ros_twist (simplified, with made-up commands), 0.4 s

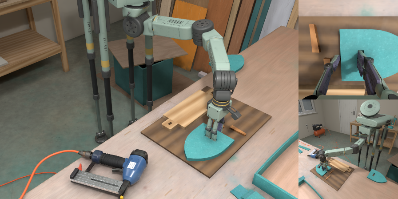R 875 0 30, 0 0 -100, 28 -96 0, 49. Base. Camera 1560 -692 884, -70 40 -59, 50 87 0

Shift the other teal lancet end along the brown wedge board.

twist: {linear: {x: 0.000, y: 0.000, z: 0.000}, angular: {x: 0.01, y: 0.02, z: 0.00}}
gripper: {position: 0.008}
cmd_vel: {linear: {x: 0.000, y: 0.000}, angular: {z: 0.000}}
